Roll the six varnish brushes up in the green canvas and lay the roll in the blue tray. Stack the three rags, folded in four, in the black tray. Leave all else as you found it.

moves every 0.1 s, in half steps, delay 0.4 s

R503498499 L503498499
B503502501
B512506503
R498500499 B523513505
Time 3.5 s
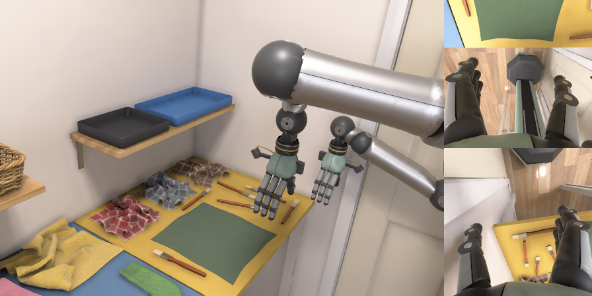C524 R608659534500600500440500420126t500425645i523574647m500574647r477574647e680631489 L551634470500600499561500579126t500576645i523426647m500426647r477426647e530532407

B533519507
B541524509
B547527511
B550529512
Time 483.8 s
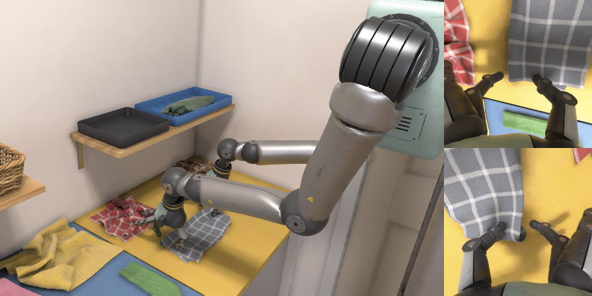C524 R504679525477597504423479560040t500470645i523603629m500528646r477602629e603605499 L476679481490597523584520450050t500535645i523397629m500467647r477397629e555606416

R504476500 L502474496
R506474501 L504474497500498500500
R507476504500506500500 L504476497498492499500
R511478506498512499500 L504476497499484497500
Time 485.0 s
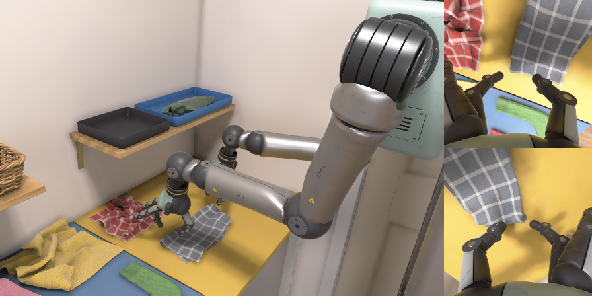C524 R510668529480598505438483576040t500470645i523603629m500528646r477602629e607607497 L478668480489598518595515474050t500535645i523397629m500467647r477397629e556607414

R522484514495532497500 L510484498497468494500
R522482514495534497500 L510484498498466495500
R521482516495532497500 L509484500499466493500
R523484517493532496500 L509482500498468492500
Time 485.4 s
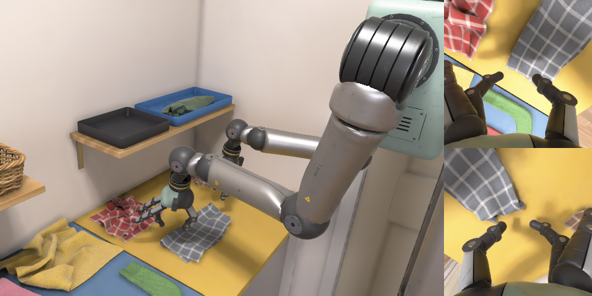C524 R514665533483598504458489590040t500470645i523603629m500528646r477602629e608607497 L480665480490598514599510499050t500535645i523397629m500467647r477397629e553607414

R521484516495532497500 L510484498497468494500
R521484516495532497500 L510486498497468494500
R521484516495530497500 L512484499499468493500
R519486515495526497500 L509484500498472495500
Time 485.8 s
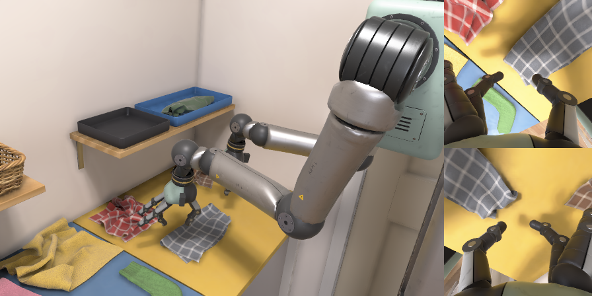C524 R519662536486599503481494598040t500470645i523603629m500528646r477602629e609607498 L482662480492599511597505525050t500535645i523397629m500467647r477397629e550606414

R513490509496518498500 L507490499497480496500
R509492505498512499500 L504494497499488497500
L503496499499494497500
hold
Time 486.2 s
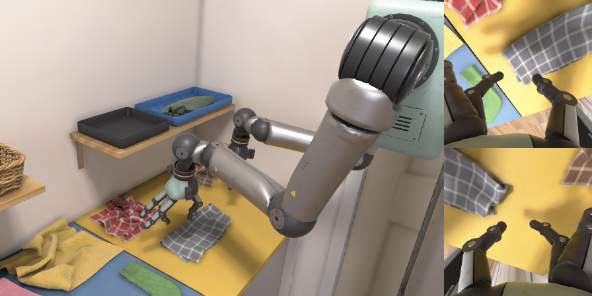C524 R523659540489599502505498600040t500470645i523603629m500528646r477602629e610607501 L484659480495600507588501547050t500535645i523397629m500467647r477397629e546605413

R503500499500500500500 L503498499500500500500
hold
R501498498 L501498498
hold
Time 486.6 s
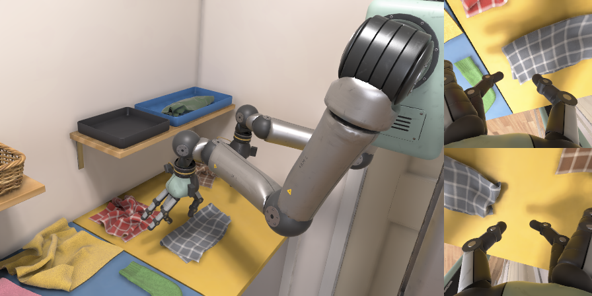C524 R525658541489599501513500599040t500470645i523603629m500528646r477602629e610607501 L485658480496600506584500554050t500535644i523397629m500467647r477397629e545605413

Le511504497
hold
Le514504496
hold
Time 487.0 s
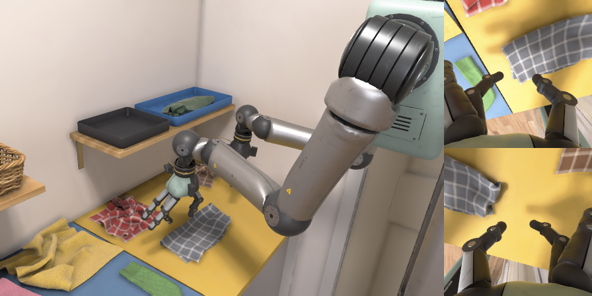C524 R525658541489599501513500599040t500470645i523603629m500528646r477602629e610607501 L485658480496600506584500554050t500535645i523397629m500467647r477397629e545605413

hold
Le511502501
hold
hold
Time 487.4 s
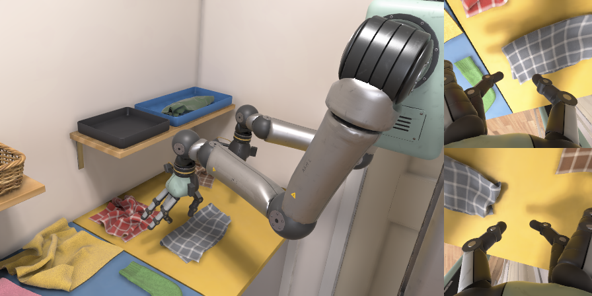C524 R525658541489599501513500599040t500470645i523603629m500528646r477602629e610607501 L485658480496600505584500554050t500535645i523397629m500467647r477397629e548606412

hold
L506502506500496500500t500502500m500499500
L510504515500490500500t500505500m500495500
L516510529500480500500t500507500m500493500
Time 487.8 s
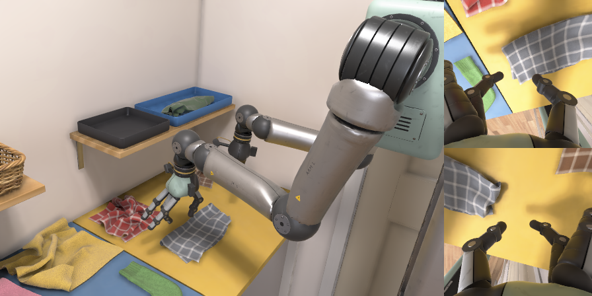C524 R525658541489599501513500599040t500470645i523603629m500528646r477602629e610607501 L485658480496600506584500554050t500535645i523397629m500467647r477397629e549606412

L523514542502472501500
L527516551502468501500
L530518554501466498500e492490528
L529520552501468498500
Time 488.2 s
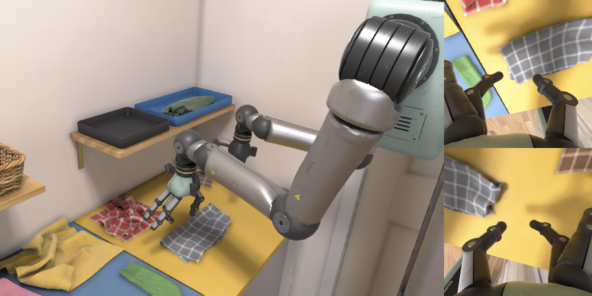C524 R525658541489599501513500599040t500470645i523603629m500528646r477602629e610607501 L487659484496600505579500561057t500538645i523397629m500463647r477397629e549606413

L527524548502470501500
L523528537502478501500
L517532527500486500500
L513534518501490498500
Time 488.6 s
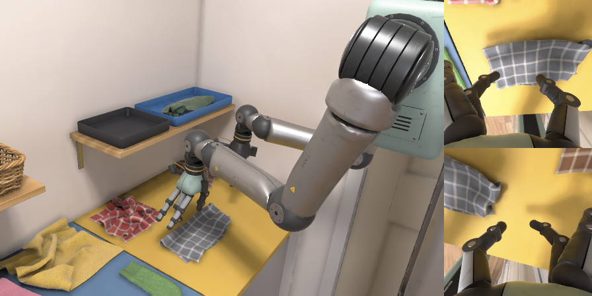C524 R525658541489599501513500599040t500470645i523603629m500528646r477602629e610607501 L492663495495600505562500578063t500541644i523397629m500460647r477397629e547604418

L510536512
L505532507502498501500
L504528502e490496506
L503526499
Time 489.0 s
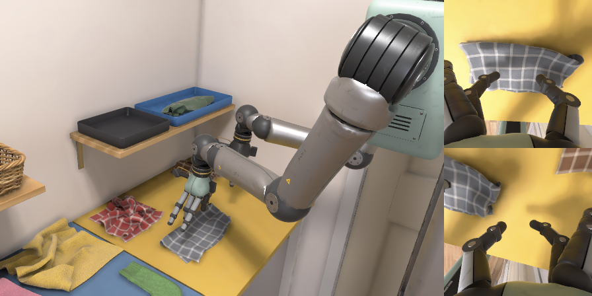C524 R525658541489599501513500599040t500470645i523603629m500528646r477602629e610607501 L496671502495600504551499586064t500541644i523397629m500460647r477397629e547602423

L501524498
L501524498
L501522498
L501514498
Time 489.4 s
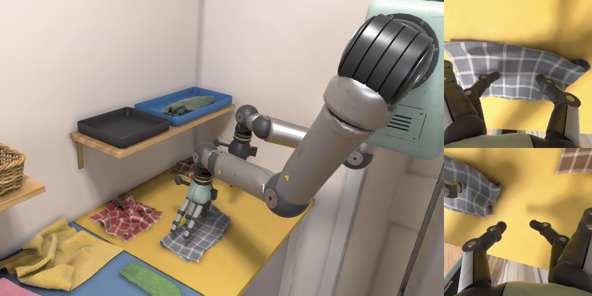C524 R525658541489599501513500599040t500470645i523603629m500528646r477602629e610607501 L497678504494600504550499586064t500541644i523397629m500460647r477397629e546602425

L501508498e488496501
hold
hold
Lm500501501
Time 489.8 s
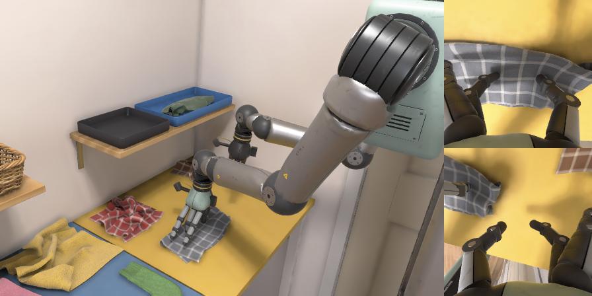C524 R525658541489599501513500599040t500470645i523603629m500528646r477602629e610607501 L497682504494600504550499586064t500541644i523397629m500460646r477397629e545601426

hold
Lt500498501m500502501
Lt500495501m500505501
Lt500495500
Lt500495500
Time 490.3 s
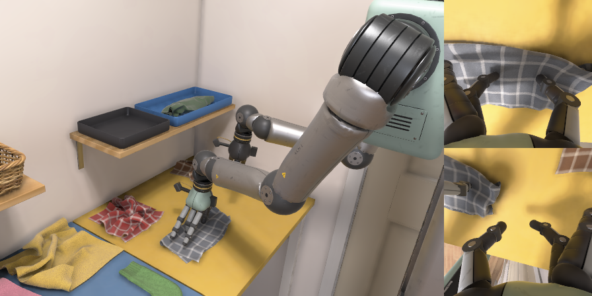C524 R525658541489599501513500599040t500470645i523603629m500528646r477602629e610607501 L497683504494600504550500587064t500541645i523397629m500460646r477397629e544601426

Lt500495500m500505500
Lt500495500
Lt500495500m500505500
Lt500495500
Lt500495500m500505501
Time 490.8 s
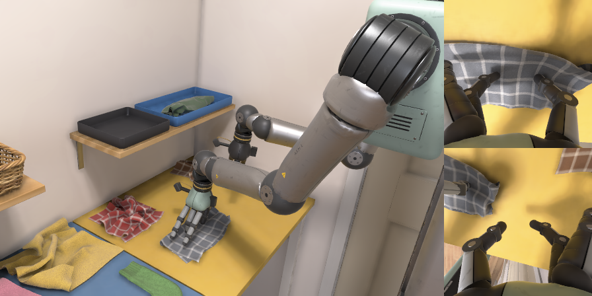C524 R525658541489599501513500599040t500470645i523603629m500528646r477602629e610607501 L497682504494600504550500587058t500537645i523397629m500461646r477397629e544601426

Lt500495500
Lt500495500
Lt500494500m500505500
Lt500494500
Lt500494500
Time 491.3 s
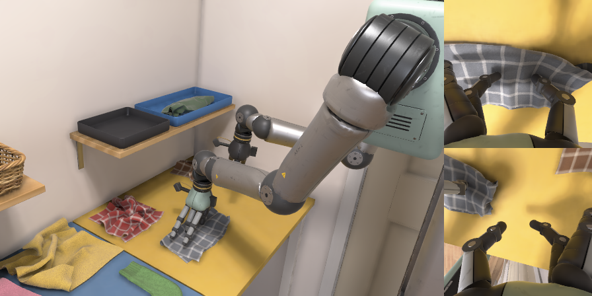C524 R525658541489599501513500599040t500470645i523603629m500528646r477602629e610607501 L497683504494600504550499586052t500532645i523397629m500463646r477397629e544601426

Lt500494500m500505501
Lt500494500
Lt500494500m500505501
Lt500494500m500505500
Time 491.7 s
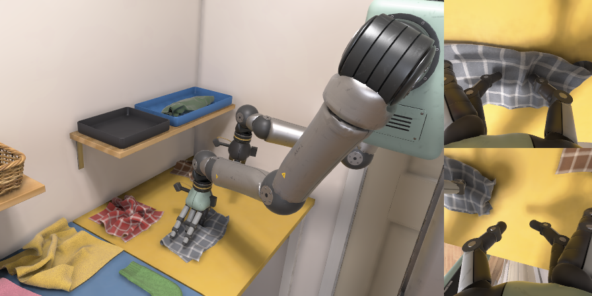C524 R525658541489599501513500599040t500470645i523603629m500528646r477602629e610607501 L496682504494600504550499586044t500526645i523397629m500465646r477397629e544601426

Lt500494500m500505500
Lt500494500m500505500
Lt500494500m500505500
Lt500494500m500505500
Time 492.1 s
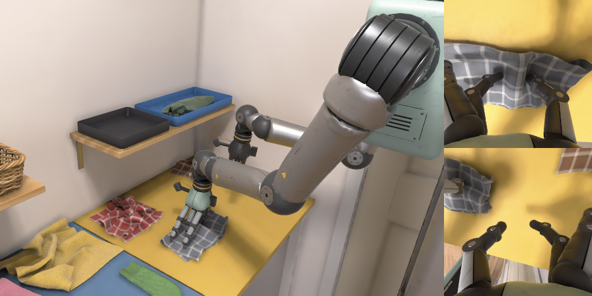C524 R525658541489599501513500599040t500470645i523603629m500528646r477602629e610607501 L496682504494600504550499586036t500521645i523397629m500467647r477397629e544601426

Lt500494500m500505500
Lt500494500m500505500
Lt500494500m500505500
Lt500494500m500505500
